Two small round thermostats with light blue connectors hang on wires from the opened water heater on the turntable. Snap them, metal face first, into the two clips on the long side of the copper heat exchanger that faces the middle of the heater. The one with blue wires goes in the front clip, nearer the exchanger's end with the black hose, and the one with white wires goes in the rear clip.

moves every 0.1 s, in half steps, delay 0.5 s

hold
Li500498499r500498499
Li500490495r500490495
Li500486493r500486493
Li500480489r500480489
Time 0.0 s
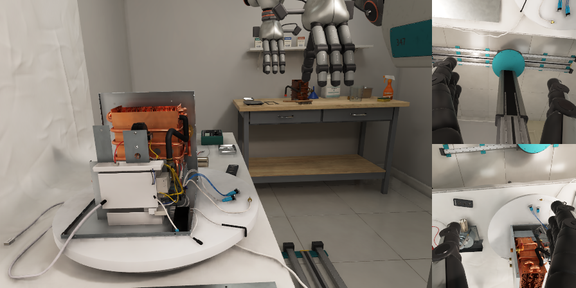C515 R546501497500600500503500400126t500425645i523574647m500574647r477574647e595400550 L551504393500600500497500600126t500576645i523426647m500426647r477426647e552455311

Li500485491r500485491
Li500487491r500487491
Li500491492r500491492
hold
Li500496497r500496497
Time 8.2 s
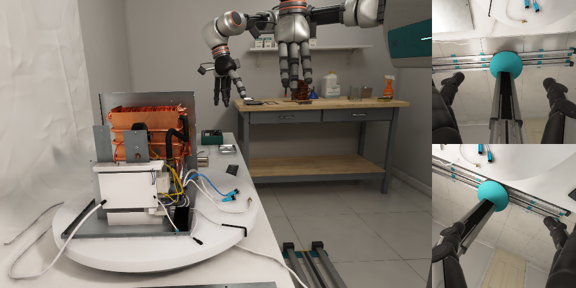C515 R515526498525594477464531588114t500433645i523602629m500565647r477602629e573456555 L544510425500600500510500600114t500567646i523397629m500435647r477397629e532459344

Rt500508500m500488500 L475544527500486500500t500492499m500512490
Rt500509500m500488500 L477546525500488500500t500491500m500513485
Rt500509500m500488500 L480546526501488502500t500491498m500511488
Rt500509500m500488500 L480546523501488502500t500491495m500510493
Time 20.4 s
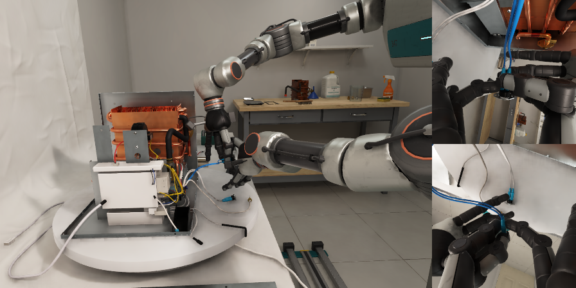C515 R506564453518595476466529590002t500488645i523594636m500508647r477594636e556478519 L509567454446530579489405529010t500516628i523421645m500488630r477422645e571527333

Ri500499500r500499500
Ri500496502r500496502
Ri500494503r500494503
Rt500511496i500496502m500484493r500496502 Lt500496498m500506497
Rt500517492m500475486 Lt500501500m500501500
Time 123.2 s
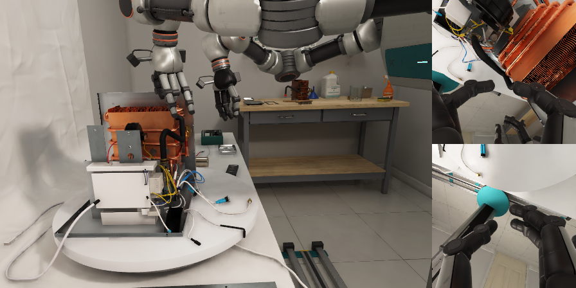C515 R514536486524595478465530589018t500481645i523517647m500517646r477603629e571500544 L467520442489596527446471579023t500521629i523397629m500480631r477398629e529478366

hold
R498502501
hold
hold
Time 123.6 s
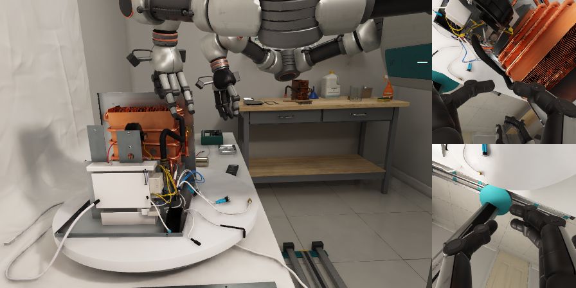C515 R514536486524594477465531589018t500481645i523517647m500517646r477603629e571499544 L467520442489595527446471579023t500521629i523397629m500480631r477398629e529478366

R492518488501498513500e507500508 L510504496
R485536476502498527500i500501500e509498513 L519508491
R482540473503498531500e512508511 L524510487
R482540470503496531500 L525510489
R481542472502496533500 L522510489
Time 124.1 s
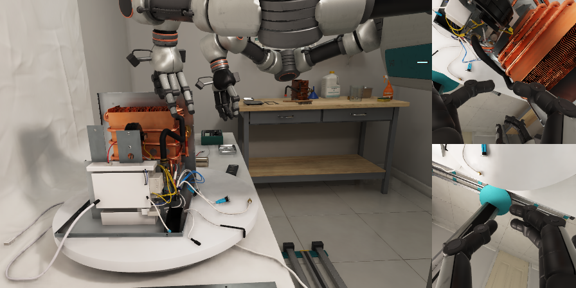C515 R514536486524594477465531589018t500481645i523517647m500517646r477603629e571499544 L467520442489596527446471579023t500521629i523397629m500480631r477398629e529478366

R482542473502498533500t500499500m500501500 L522510492
R481542475502498533500 L522510492
R482542473502496533500 L522510492
R484542472503496531500 L522508489
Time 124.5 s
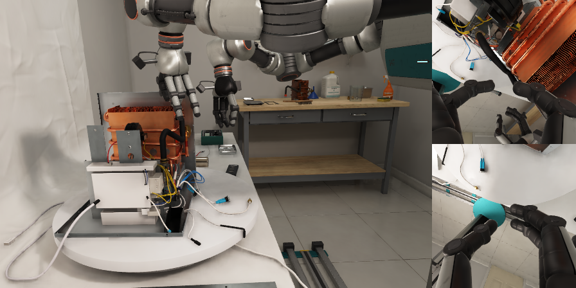C515 R511543481507597479459522588018t500481645i523517647m500517646r477603629e572500546 L471521440488595527446471579023t500521629i523397629m500480631r477398629e530480362

R481542472503498531500 L522508489
R481544472502498533500 L522510489
R481544472502496533500i500501500 L521512490
R482542470502496533500 L522510492
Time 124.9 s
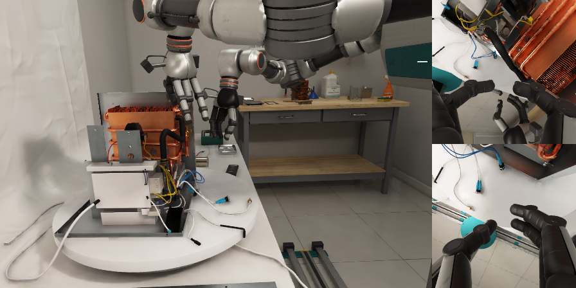C515 R506553476485597481453510587019t500481645i523518647m500518646r477603629e576506546 L476524438488595527446471579023t500521629i523397629m500480631r477398629e531482356

R481542472502498533500e521540484 L521508490
R481544472502498533500e521542482 L513506494
R481544472502496533500e526546478
R482544473502496533500e527548474
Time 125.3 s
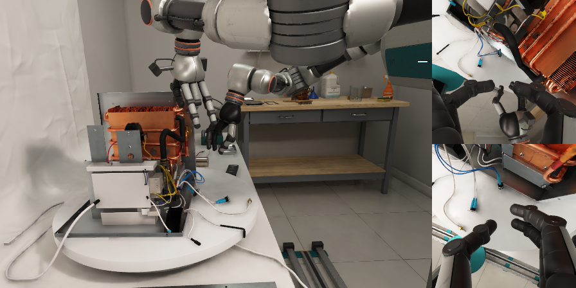C515 R501562469464591482450497586020t500480645i523518647m500518646r477603629e579515543 L481526436488595527446471579023t500521629i523397629m500480631r477398629e532485351

R483542475502498533500e526544472
R491528484e518528481
R498510494501500507500
R499500498500500503500
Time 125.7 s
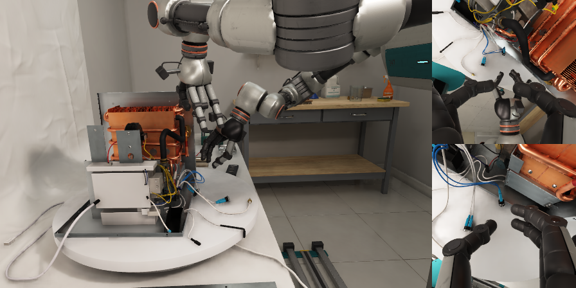C515 R496571463444581483450483585020t500480645i523519647m500518646r477603629e583523539 L484527434488595527446471579023t500521629i523397629m500480631r477398629e532486348

hold
R498502501
R487512498500500497500
R475524495501500492500i500499500
